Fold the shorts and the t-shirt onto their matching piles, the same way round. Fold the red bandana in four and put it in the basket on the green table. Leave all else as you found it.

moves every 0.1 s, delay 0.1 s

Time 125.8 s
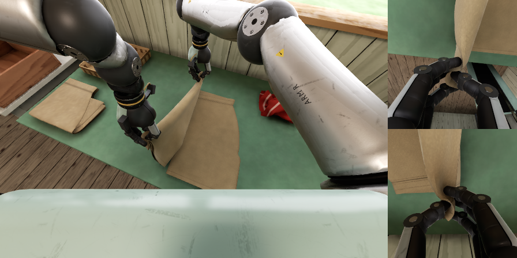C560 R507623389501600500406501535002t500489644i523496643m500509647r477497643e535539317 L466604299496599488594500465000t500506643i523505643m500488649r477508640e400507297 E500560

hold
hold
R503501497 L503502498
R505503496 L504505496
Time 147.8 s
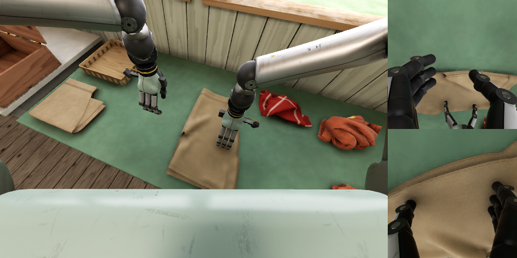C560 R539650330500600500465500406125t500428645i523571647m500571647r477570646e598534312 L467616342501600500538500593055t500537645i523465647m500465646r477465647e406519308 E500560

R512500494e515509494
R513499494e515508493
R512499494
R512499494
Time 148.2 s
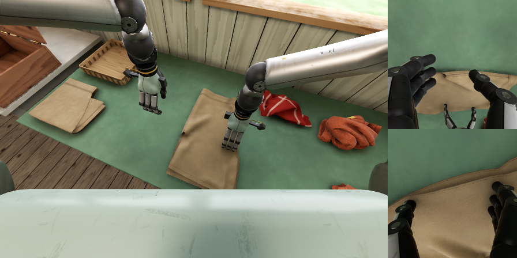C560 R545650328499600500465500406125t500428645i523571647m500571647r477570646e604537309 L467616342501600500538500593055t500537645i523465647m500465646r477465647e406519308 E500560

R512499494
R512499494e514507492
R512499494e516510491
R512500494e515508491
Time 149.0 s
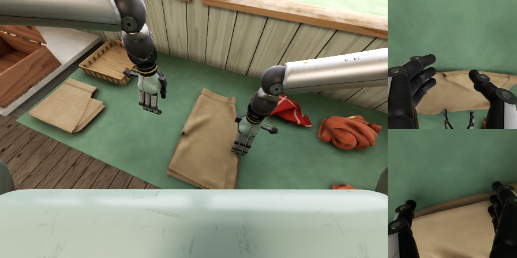C560 R555650323500600500465500406125t500428645i523571647m500571647r477570646e615540302 L467616342501600500538500593055t500537645i523465647m500465646r477465647e406519308 E500560

hold
hold
R500500499
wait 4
R499499499
hold
hold
hold
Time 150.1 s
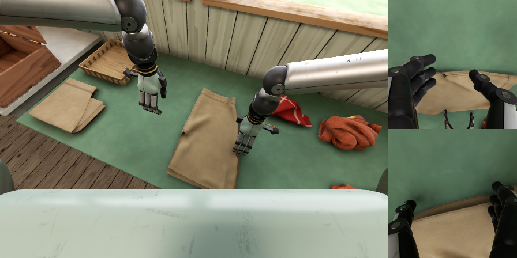C560 R556650323500600500465500406125t500428645i523571647m500571647r477570646e616540302 L467616342500600500538500593055t500537645i523465647m500465646r477465647e406519308 E500560

R500497499t500503500i500497500m500496500r500496500 L503502498t500503500i500497500m500496500r500496500
R501494498t500507500i500493500m500493500r500493500 L506504498t500507500i500493500m500493500r500493500
R502491498t500510500i500490500m500490500r500490500 L510507498t500510500i500490500m500490500r500490500
R502490497t500510500i500489500m500490500r500489500 L513509497500499500500t500511500i500490500m500490500r500490500
R501489497t500509500i500489500m500489500r500489500 L516512496
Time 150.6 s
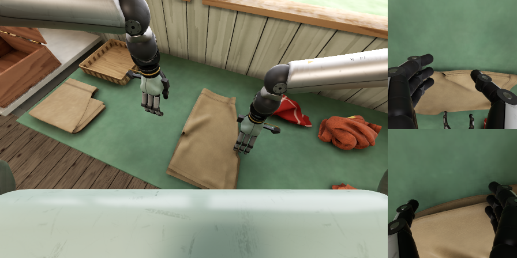C560 R557648323500600500465500406112t500434645i523564647m500564647r477564647e617539301 L470618342501600500538500593065t500542645i523459647m500459646r477459647e408520309 E500560

R500489497i500489500m500489500r500489500 L517513496500499500500
R499491497t500506499i500490500m500495500r500495500 L517513497t500502500
R499493497t500506499i500496500m500495500r500495500 L517513496500499500500
R497495497t500507499i500497500m500496500r500496500 L518513496
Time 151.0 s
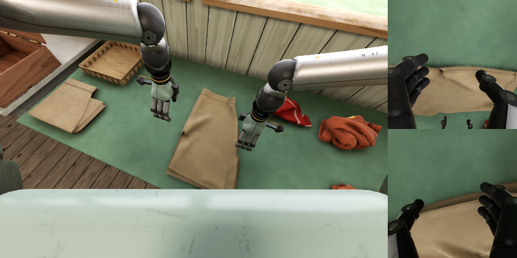C560 R557644322500600500465500406092t500442646i523551647m500552647r477552647e618537299 L477624341500600500536500593079t500549645i523453647m500453646r477452647e414524313 E500560

R494497497t500499500m500498500r500497500 L518513496
R490498498t500509501i500492500m500492500r500492500 L519512497
R487498498t500501500i500499500m500499500r500499500 L520512497501499500500
R484498498t500504500 L520512497
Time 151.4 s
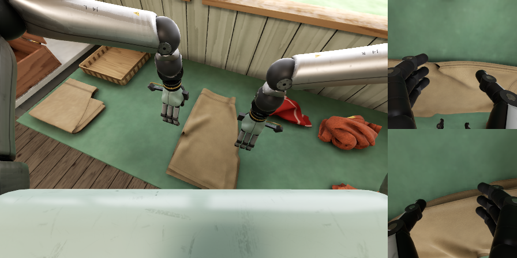C560 R555642321500600500465500406086t500446645i523549647m500549647r477549647e616536300 L484629340500600500536500593079t500549645i523453647m500452646r477452647e421528317 E500560

R484498499 L519512496
R483498499 L518513496500500500500
R484499499e484497511 L515514496e518508504
R486500499 L512515496
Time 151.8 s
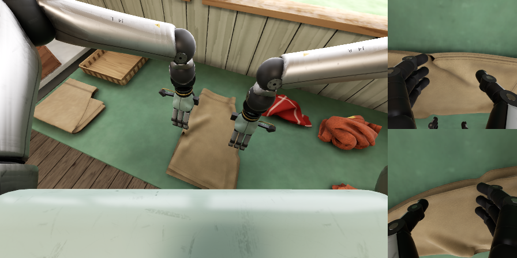C560 R548642321500600500465500406081t500450645i523548647m500548647r477547647e611536305 L494635339500600500535500594079t500549645i523453647m500452646r477452647e430532319 E500560

R489501499 L509516497
R492505499 L506516497
R494508499 L504515497
R496507499 L503511498
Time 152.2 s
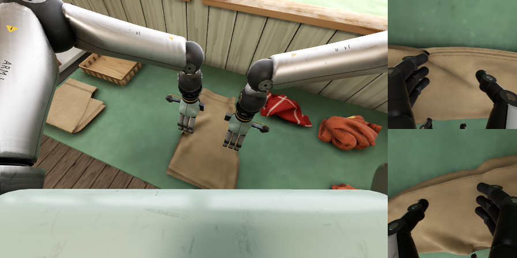C560 R543643321500600500465500406080t500450645i523548647m500548647r477547647e606536308 L498643338500600500535500594079t500549645i523453647m500452646r477452647e435536321 E500560

R497505499 L501508498
hold
L499500499
hold
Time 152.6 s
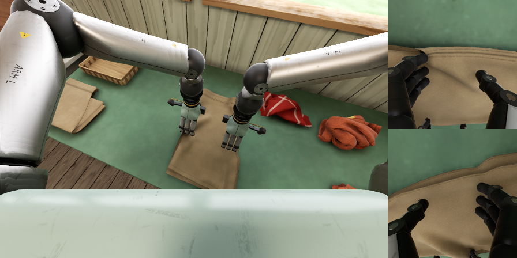C560 R542646321500600500465500406080t500450645i523548647m500548647r477547647e605538309 L499646337500600500535500594079t500549645i523453647m500452646r477452647e436539321 E500560

hold
R500501499 L499501499
R499503499 L499503499
R499504499 L499504499
R499504499500499499500 L500504499
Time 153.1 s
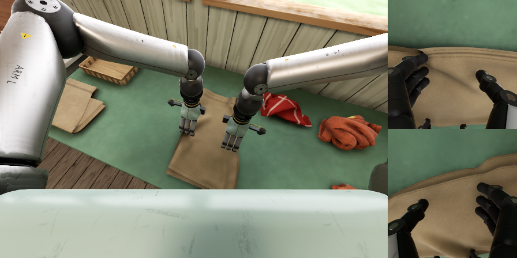C560 R542647321499600500465500406080t500450645i523548647m500548647r477547647e605538309 L499647337500600500535500594079t500549645i523453647m500452646r477452647e436539321 E500560

R500504499 L500505499
R500505499 L499505499
R499505499 L499504499
R499505499 L500504499
